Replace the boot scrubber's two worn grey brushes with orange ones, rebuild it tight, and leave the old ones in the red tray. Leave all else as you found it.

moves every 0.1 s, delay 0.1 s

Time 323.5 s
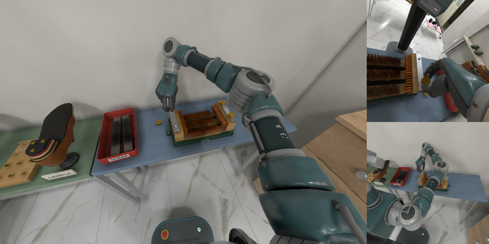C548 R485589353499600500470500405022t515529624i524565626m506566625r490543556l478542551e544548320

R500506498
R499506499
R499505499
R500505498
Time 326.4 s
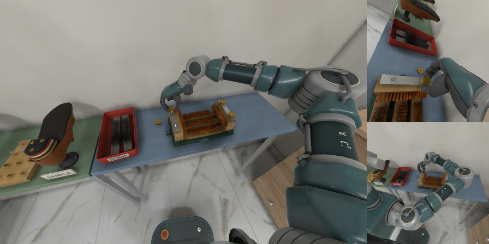C548 R484592353499600501401499516023t514527625i523564625m506566625r490543556l478542551e579542309

R499502499500467500500t499498500i500502500m500503500
R499500499500485501500t499497500i500504500m500504500
R500498498i500503500m500502500
hold
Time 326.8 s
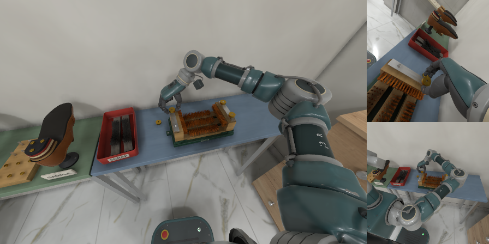C548 R484593352499600501403499476029t514524625i524567625m506569625r490543556l478542551e573550313

Ri500501500r500498504l500499504
Rt501500500i500501500r500499504l500499503
R499500500r500498507l501498505
Rl500500503
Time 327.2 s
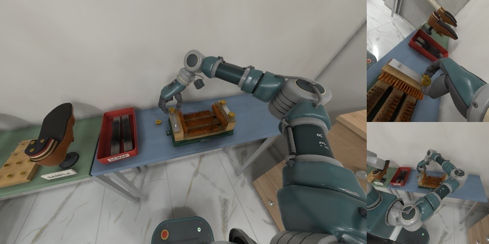C548 R484593352499600501403499476032t514523625i524570625m506570625r490542559l478541553e573550313

Rr500500503l500500503
Rm500501500r500500502l500500503
Rr500500502l500500502
Rl501500501
R496500495501500496500r500500501l501500501
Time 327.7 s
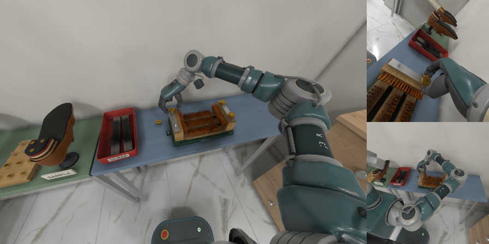C548 R484593353499600501403499476032t515523625i524570625m506571625r490541565l478540558e573550313

R489501486502500490500
R483501481503500488500l500499501
R479501485502500491500
R478500495501500495500t500505499e479491506
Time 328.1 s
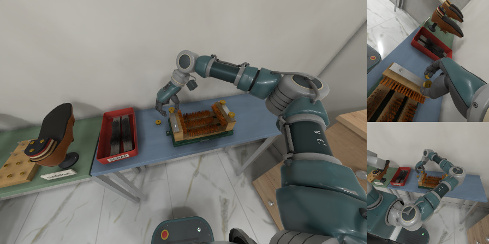C548 R481594349510599503403510476037t515519625i524570625m506571625r490541566l479540559e569547314

R479499506t499507499
R485499515t496508498
R495499521t490507498
R506500521t488502499
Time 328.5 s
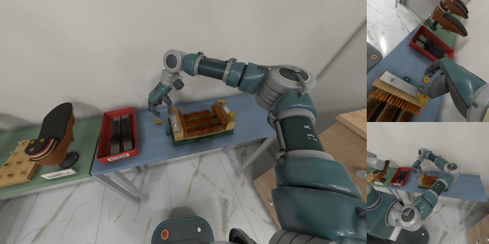C548 R474593350514599503404515476030t523525624i524570625m506571625r490541566l478539560e561544317

R516500514t491497500
R520500503t495495501
R518499491t501495501
R511499483t503495502
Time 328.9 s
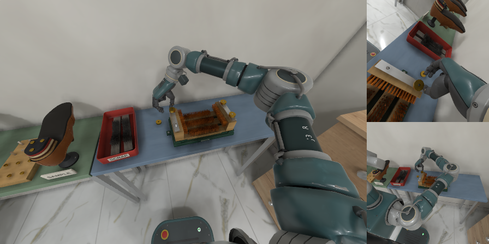C548 R479593355514599504404514476028t510527623i524570625m506571625r490541566l478539560e562546316

R502499479t507496502e511495496
R492499479t508499501e504495498
R483499484t508503500
R478500494t506506499
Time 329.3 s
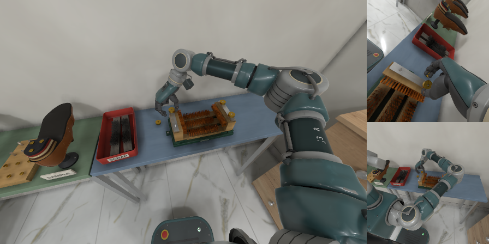C548 R482594349514599504404515476039t512517625i524570625m506571625r490541566l478539560e567544315

R478500506t503509499
R485500515t499509499
R495500520t494508499
R505500520t491502500
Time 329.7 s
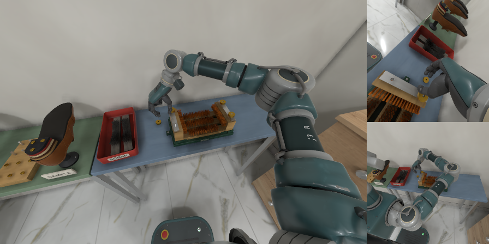C548 R475594350514599504404515476031t524525624i524570625m506571625r490541566l478539560e561545317

R515500514t491497500
R520501504t492493501
R520501493t496489502e519498494
R514500483t500488502
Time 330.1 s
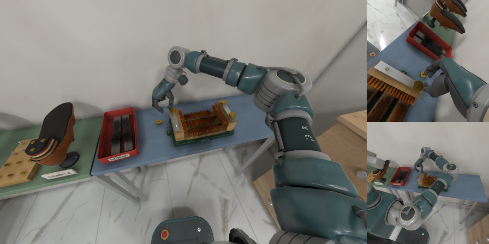C548 R479593355514599504404514476023t512533622i524570625m506571625r490541566l478539560e562546316

R504499477t505490502
R492499478t507495501
R482499485t507500501
R479500496t505503500
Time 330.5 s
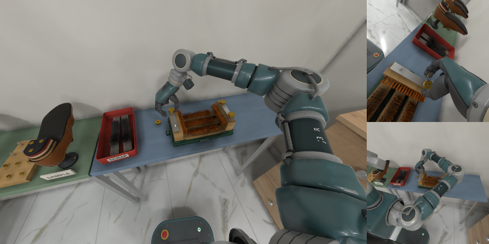C548 R481593348514599504404514476038t512517625i524570625m506571625r490541566l478539560e567545315

R479500506t503508500
R485500515t499511499
R494500521t493511499
R505501522t490508499
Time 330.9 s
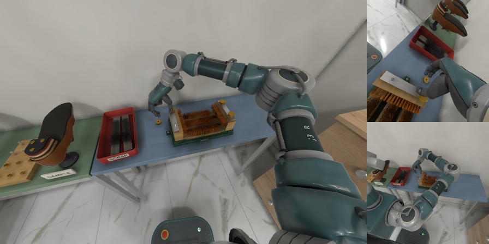C548 R475593350514599503404515476038t528518625i524570625m506571625r490541566l478539560e561545317

R516502516t489500500
R521501504t489495501e514498496
R521500493t491490502e521498493
R515500484t496487503e519500494
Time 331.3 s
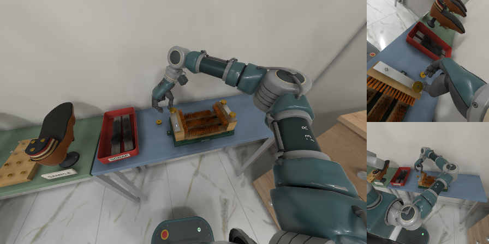C548 R479593355514599504404514476021t513535622i524570625m506571625r490541566l478539560e562545316

R506500478t503487502e513500496
R494500478t508493502
R483500484t510498501
R478500494t509504500
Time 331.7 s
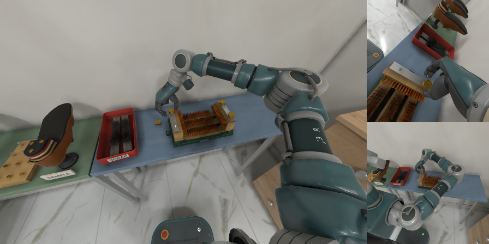C548 R482594349514599504404514476040t507516624i524570625m506571625r490541566l478539560e567545315

R478500505t506509499
R484499515t501513499
R494500521t494514499
R505500522t491510499
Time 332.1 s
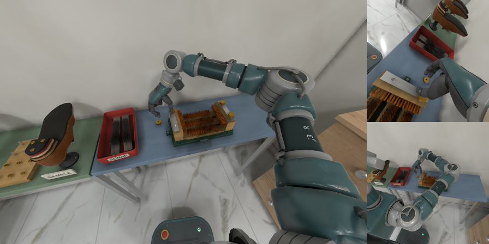C548 R475594350514599503404515476038t528517625i524570625m506571625r490541566l478539560e561545317

R516501517500499501500t490501500
R523500505499499505500t489496501e520505495
R528498494498500511500t490490502e535510490
R525497489497500512500t495486503
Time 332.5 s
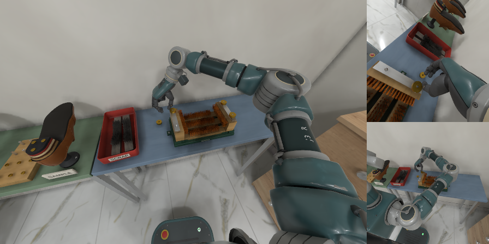C548 R479594355511599503404511476020t515536621i524570625m506571625r490541566l478539560e563547316

R515498491498500508500t502486503
Rt505492501
Rt505499500
Rt505502500
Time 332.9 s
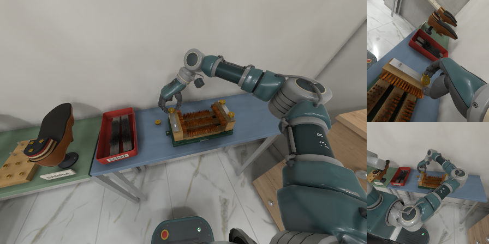C548 R484592353499600501403499476035t510521625i524570625m506571625r490541566l478539560e572550313

hold
hold
R501499498
hold
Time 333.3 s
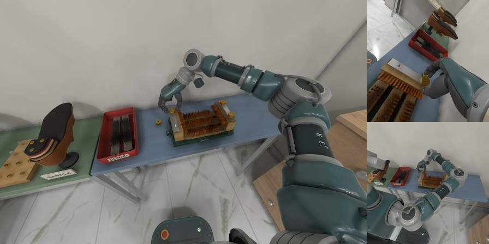C548 R484593353499600500403500476033t515523624i524570625m506571625r490541566l478539560e572550313

hold
hold
R498500499500496500500
R498501499500489500500
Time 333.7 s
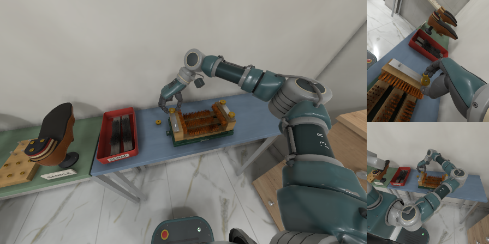C548 R485592353499600500403500475033t515523625i524570625m506571625r490541566l478539560e573550313

R498501499500476499500
R499500499501464499500
R499500499500458500500e458501513
R499500499500456500500
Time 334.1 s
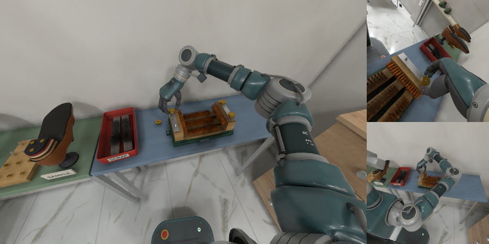C548 R485593353500600501420500441033t515523625i524570625m506571625r490541566l478539560e565552316

R499499499500456500500
R499499498500459500500
R499499498500474499500e472495502
R499499499501490499500
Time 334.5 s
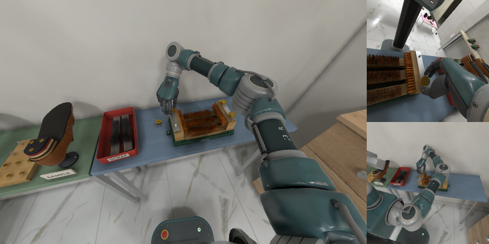C548 R485593353499600500466500406033t515523625i524570625m506571625r490541566l478539560e547551319

hold
R500501499500500500500
hold
Rt500503500i500497500m500498500
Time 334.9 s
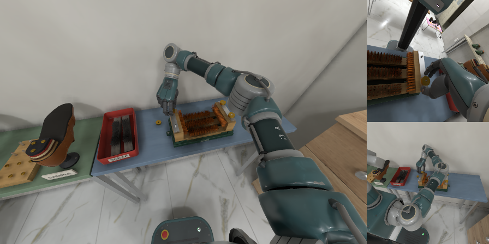C548 R485594353499600501470500405033t515523625i524570625m506571625r490541566l478539560e544551320

Rt500505500i500495500m500496500
R499500498500501500500t500505500i500495500m500496500
R500500499500503500500t500505500i500496500m500496500
R500501499500507500500t500504499i500498500m500499500
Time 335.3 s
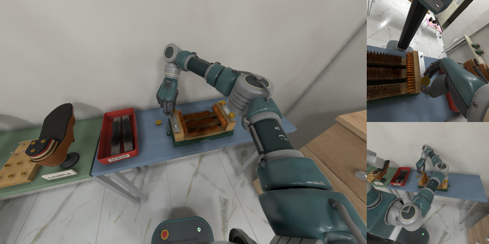C548 R485594353499600501469500405025t515526625i524566626m506567625r490541566l478539560e545551320

R499500498500518500500t501512496i499494498m500496498r500500498l501500498
R499500498500530500500t502520494i498490497m500492497r500500497
R500500498500543500500t503522493i498489497m500492497l501501497
R499500498500551500500t505522493i498489496m500492497r500500497
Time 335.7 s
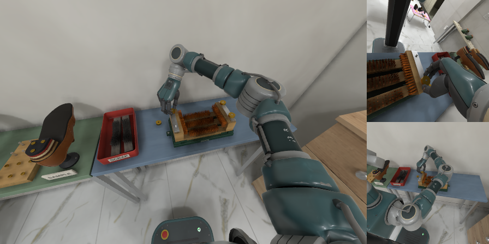C548 R485594353500600501441500419021t513529624i524565625m506565624r490541563l479539558e552553319

R499500498500555500500t506522493i499488496r500500497l501500498
R499499498500555500500t509522493i499489497m499491497l500500498
R499499499500553501500i498490497r500500497l500500498e540477482
R499499499500550501500e529465484
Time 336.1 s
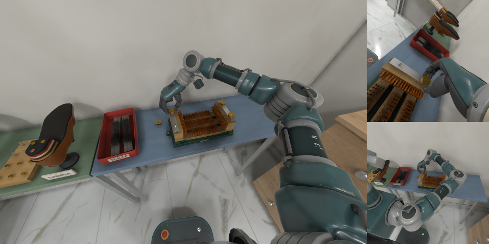C548 R485594353500600500401500483020t511529624i525564625m506565624r490540560l479540555e571554314

R499499498500546500500m500492497r500501497l500501498
R498500498500543500500e509469490
R498500498500541500500
R498499498501541500500t508522493r500501498l500501498
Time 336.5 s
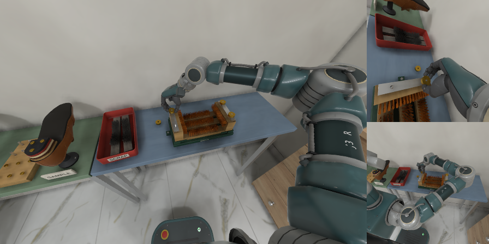C548 R484593353499600500411500546020t513529624i524565625m506564624r490541558l479541553e580540308

R498499498500541500500e488473499
R498500498500544499500
R498500499500547499500t510521493r499501499
R498500499500550499500e464484510
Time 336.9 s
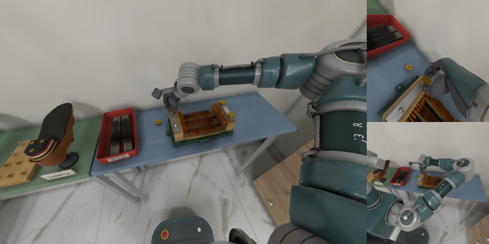C548 R484594352499600500452500588020t511530624i524565625m506566624r490542556l478542551e576529307

R499499500500554499500
R499499500500556498500t514521493i498489496m499490496r500501500
R500500500500557498500e447494512
R502500500500557498500t508521493i498491497m499486495
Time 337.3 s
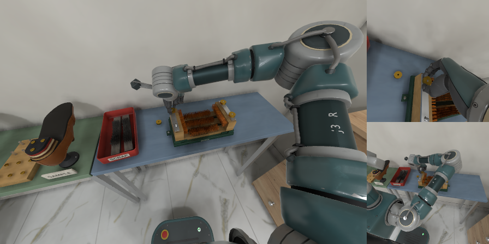C548 R484593353498600500524501597020t515530624i524562624m506568625r490543556l478542551e561524312

R504500498500557498500t502516495i498494498m499484494
R505499496499557498500t494514495i499495499m499487496e455509506
R505499494499557499500t493509496e459512505
R506499493498557499500t494507497i499500500m499489496e461508502
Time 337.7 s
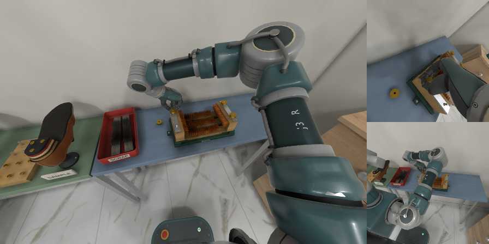C548 R484593353498600502586501550007t522540622i523554622m507569626r490543556l478542551e542524314

R506500492498556499500t496504499i500504501m499489497e463504499
R504499490498548499500t496500500i500506502m499491498e470504498
R501499491498537499500t495500500i500505502m500494498e480510500
R501500490498529499500t497500500i500507502m500495498r500500501l500500501e486510501
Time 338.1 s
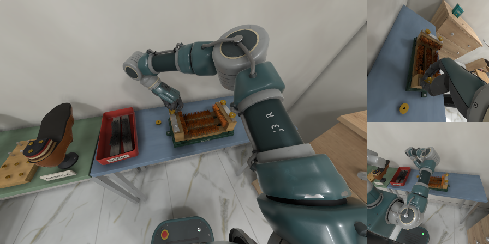C548 R485593354499600502598502481011t518534623i523553622m507568626r490543556l478542551e528526313

R500500489498526500500t498500501i501509503m500495499r500499502l501499502e481497496
R499499489498521500500t499500500m499496499r500499503l501499503e476488491
R497498489498512500500t499500500r500499504l501499503e482492493
Rt495502499m500499500r500499504l500499503e491501498
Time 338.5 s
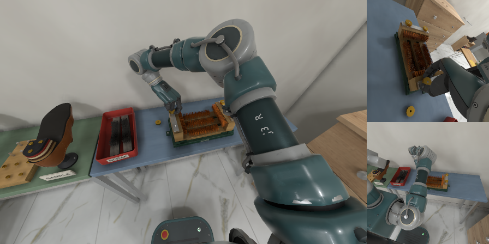C548 R485593352500600502586501450021t520528625i524562625m506566625r490542558l479541553e521524312

Rm501500500
Ri499499500m500501500r500499502l500500502
R498501498499497500500t498502500m499500500l500500501
R498501498500493500500t501500500i500499500r500500499l500500499e502505502
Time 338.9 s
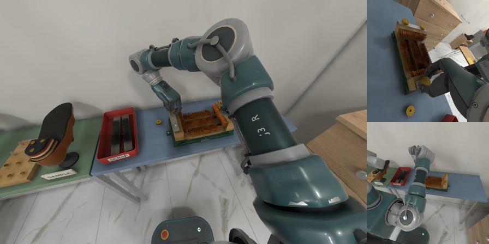C548 R485593353500600501586501448022t519527625i524563626m507566625r490541562l478540556e520523311

R498501497500481500500t501499500i501501500e510506504
R498501498499463501500t500498500i500501500m500501500e518502504
R498500499500450501500t499498500i500502500m501503500
R499499499500445500500t499497500i500502499m501504500
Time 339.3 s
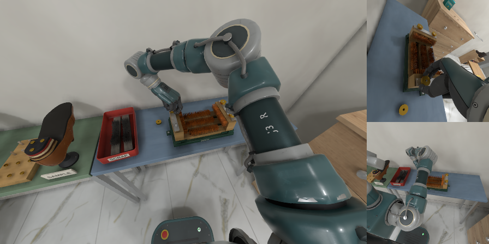C548 R485594353499600500598501482026t520525625i524566626m506566625r490541561l478540555e524524313

R499499499500444500500t498496500i500505499m501506500r500500502l501500501
R499499499500444500500t497498500m500503500l501499502
R500499499501445500500t497500499i499503500r500500502l501499503e543496500
R500499499501445500500t497501499r500500502l500500502
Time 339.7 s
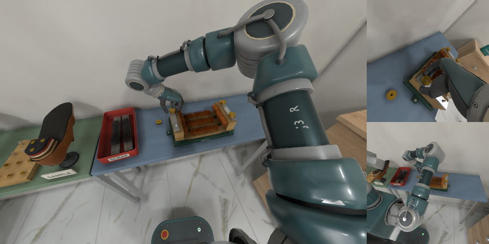C548 R485593353499600500581500559034t518522625i524571625m507571625r490541563l479539557e535517311

R500500499500445501500r500500502l500500502
R499499498500445500500r500500502
R499499498500445500500
R499500499500445500500r500499501l500500501e550513490
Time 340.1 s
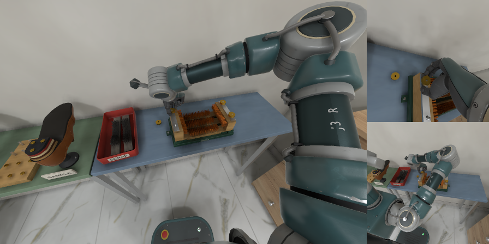C548 R484594352500600500515500599033t515523624i523571625m507571625r490541565l479539559e555518311

R500500500500447501500
R500500500500452501500
R500500500500457501500e527515494
R500500500500460501500
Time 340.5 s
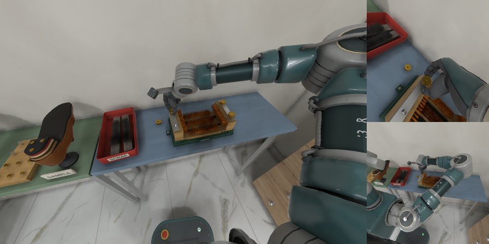C548 R484593352500600500445500583033t515523624i523571625m507571625r490540566l478539560e573524307

R499500500500462501500
R500500500500464500500
R500500500500465500500
R500500499500462500500
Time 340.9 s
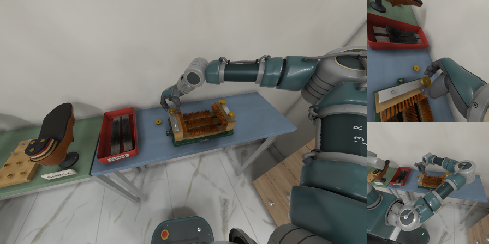C548 R484593353500600500410500544033t515523624i523571625m507571625r490540566l478539560e579532307

R499500499501458500500
R499500499501453500500e479526515
R499500499500449500500
R498499499500462501500
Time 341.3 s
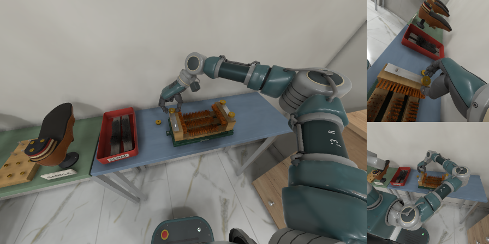C548 R484593353500600500401500484033t515523624i523571625m507571625r490540566l478539560e575543311

R498499498500483501500
R500499498
hold
Rt500501500i500499500m500498500
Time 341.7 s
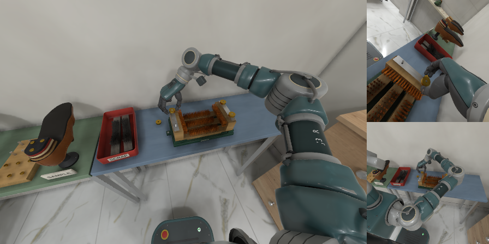C548 R484593352499600500408499460033t515523624i523571625m507571625r490540566l478539560e569547314

R499500500t500504500i500496500m500495500
R499500500501501499500i500496500m500495500
R500499499501503499500t500504500i500496500m500495500
R500499499501505499500t499499500i500498500m500499500
